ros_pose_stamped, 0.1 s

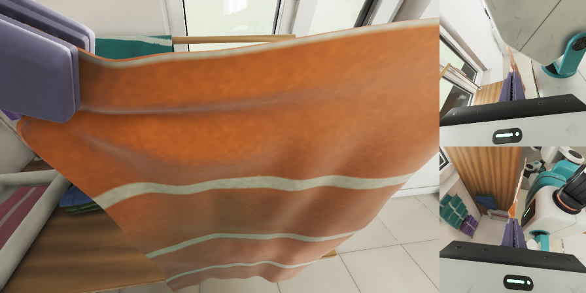R 235 -157 455, -2 67 -74, -99 -10 -7, 2. L 209 57 451, 15 -86 -49, -98 -8 -15, 3. Base. Head 0 42. Camera 154 0 466, 74 0 -67, 0 -100 0
right_pose: {position: {x: 0.2354, y: -0.1573, z: 0.4548}, orientation: {x: -0.700, y: 0.616, z: 0.246, w: 0.263}}
right_gripper: {position: 0.0019}
left_pose: {position: {x: 0.2091, y: 0.0569, z: 0.4513}, orientation: {x: 0.610, y: -0.611, z: 0.413, w: 0.290}}
left_gripper: {position: 0.0026}
base: {forward: 0.0000, left: 0.0000, turn_left: 0.000}
head: {pan: 0.000, tilt: 0.734}

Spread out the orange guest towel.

right_pose: {position: {x: 0.2355, y: -0.1573, z: 0.4518}, orientation: {x: -0.699, y: 0.617, z: 0.250, w: 0.261}}
right_gripper: {position: 0.0000}
left_pose: {position: {x: 0.2092, y: 0.0568, z: 0.4474}, orientation: {x: 0.613, y: -0.612, z: 0.408, w: 0.290}}
left_gripper: {position: 0.0000}
base: {forward: 0.0001, left: 0.0000, turn_left: 0.000}
head: {pan: -0.002, tilt: 0.733}
